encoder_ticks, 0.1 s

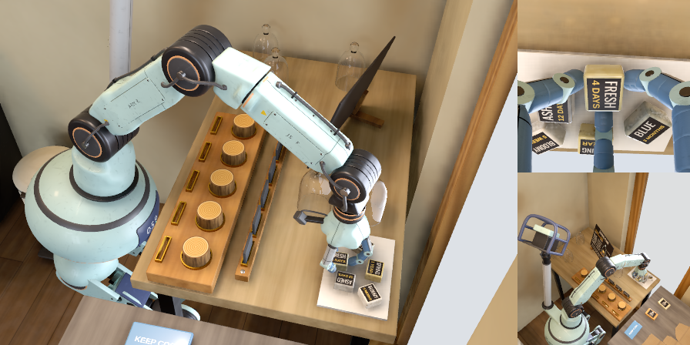R joints 16 28 79 4 62 -80, 532 -147 29, 0 0 -100, 45 89 0, 35, tips 0 -26 146, 23 14 146, -21 12 145. Torso joints 149. Base. Camera 524 -864 1013, -16 67 -72, 97 23 0
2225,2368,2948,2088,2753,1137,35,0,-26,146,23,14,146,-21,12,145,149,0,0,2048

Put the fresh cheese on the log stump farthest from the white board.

2226,2355,2934,2087,2780,1138,20,0,-20,144,15,8,143,-15,9,144,149,0,0,2048
